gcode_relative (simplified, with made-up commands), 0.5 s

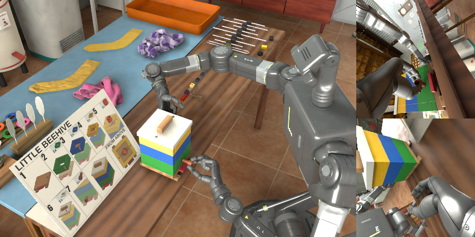R 490 -259 103, -77 64 0, 41 49 -77, 25, tips 15 27 124, 23 67 125, 6 67 125, -10 40 66, -21 40 59. L 461 -13 54, 84 -55 3, 54 80 -26, 12, tips 15 -32 124, 24 -59 125, 7 -59 125, -10 -43 56, -22 -42 51. Base. Camera 586 841 1050, -6 -74 -67, -100 8 0

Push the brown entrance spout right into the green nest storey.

T1 G91 G1 X-0.3 Y0.3 Z0.3 A0.0 B0.0 C0.0 S25.3
T2 G91 G1 X8.0 Y-5.2 Z0.2 A0.0 B0.0 C0.0 S0.0
